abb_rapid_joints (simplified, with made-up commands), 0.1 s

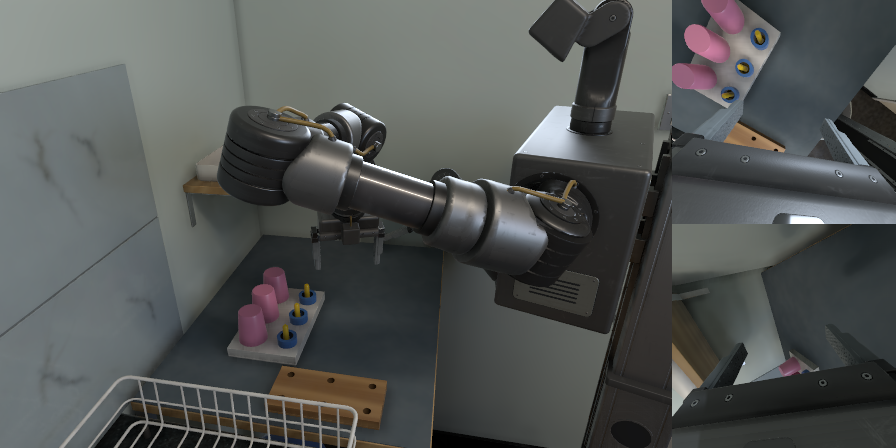R joints 9 -7 -17 137 41 -87 46, 521 -156 977, 82 27 -50, -47 -15 -87, 110. L joints 114 34 -99 134 -71 8 140, 425 165 1042, 14 -17 -98, -78 -62 0, 108. Torso joints 735. Base. Camera -3 888 1531, 48 -76 -44, -86 -52 -3
T_ROB_R: MoveAbsJ [8.9,-7.1,-17.1,137.3,40.7,-86.9,45.7], v10, fine, tool0;
T_ROB_R: g_MoveTo 110.0;
T_ROB_L: MoveAbsJ [113.9,34.2,-99.0,134.0,-71.3,7.7,140.0], v10, fine, tool0;
T_ROB_L: g_MoveTo 108.3;
Set_torso [735.0];
Set_base [0.0,0.0,0.0];

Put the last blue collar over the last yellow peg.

T_ROB_R: MoveAbsJ [8.9,-7.2,-17.1,137.3,41.0,-86.9,45.5], v10, fine, tool0;
T_ROB_R: g_MoveTo 109.9;
T_ROB_L: MoveAbsJ [114.1,34.2,-99.0,134.2,-71.3,8.4,139.9], v30, fine, tool0;
Set_base [0.1,0.0,0.0];
